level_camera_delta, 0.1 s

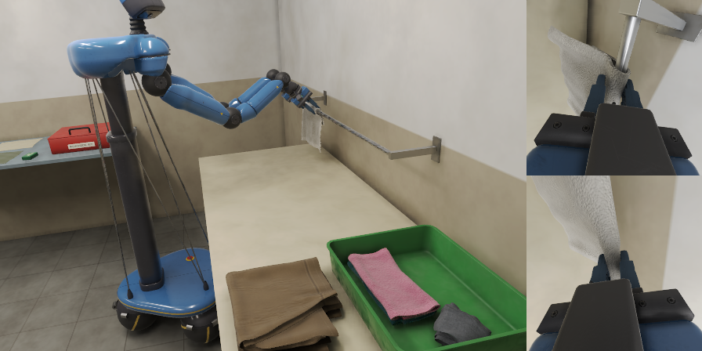R 228 401 1888, 69 71 14, 70 -70 14, 20. L 191 402 2066, 69 70 15, 69 -71 15, 29. Base. Camera 702, -3 36 93, 100 7 0

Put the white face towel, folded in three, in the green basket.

R493493499500500500490 L501498500500500500493 B500500500
